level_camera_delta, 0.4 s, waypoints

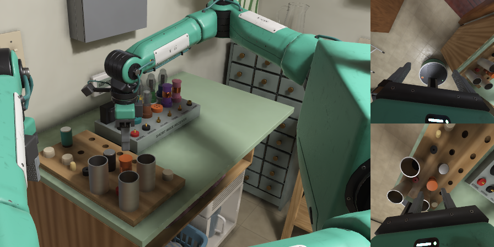R -127 527 836, 1 100 0, -15 0 99, 46. L -250 408 460, 0 100 0, 14 0 99, 110. Base. Camera 1572, 3 49 87, 100 -6 0

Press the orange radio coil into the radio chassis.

R500509500500500500500 L500500500500500500500
